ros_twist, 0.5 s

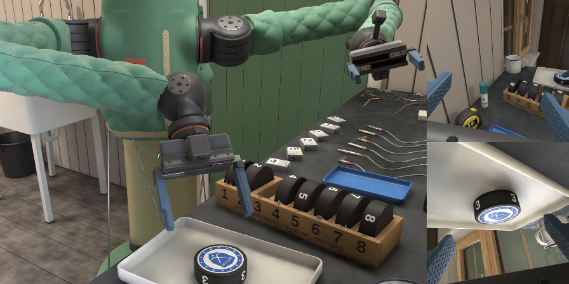R 884 147 74, 70 19 -69, -24 97 3, 110. L 604 521 231, 98 -18 -11, -20 -95 -25, 110. Camera 1459 122 397, -94 5 -34, 5 100 0

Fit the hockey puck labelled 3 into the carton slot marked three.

right_twist: {linear: {x: 0.006, y: 0.002, z: -0.028}, angular: {x: -0.03, y: 0.00, z: 0.01}}
right_gripper: {position: 0.110}
left_twist: {linear: {x: -0.001, y: 0.000, z: 0.000}, angular: {x: 0.00, y: 0.00, z: 0.00}}
left_gripper: {position: 0.110}
